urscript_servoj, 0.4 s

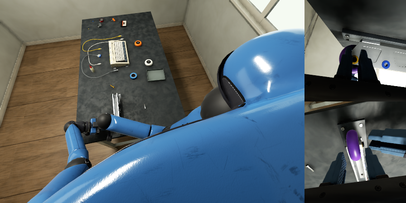R joints -46 5 94 -14 -93 64, 407 43 107, 24 -9 -97, 34 94 0, 41. L joints 8 16 51 51 -100 -124, 425 89 55, -30 -81 -50, 94 -34 0, 17. Torso joints 800. Base. Camera 83 -32 905, 37 -23 -90, -52 -85 0
servoj([-0.7972, 0.0923, 1.6459, -0.2388, -1.6274, 1.1203]) # right
rq_move(145) # right
servoj([0.1325, 0.2822, 0.8875, 0.8912, -1.7443, -2.1633]) # left
rq_move(210) # left
set_torso([0.800])
set_base([0.000, 0.000, 0.0000])

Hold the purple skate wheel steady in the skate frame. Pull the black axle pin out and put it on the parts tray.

servoj([-0.7870, 0.0954, 1.5959, -0.2370, -1.5793, 1.1220]) # right
rq_move(255) # right
servoj([0.1045, 0.2647, 0.9111, 0.9045, -1.7288, -2.1405]) # left
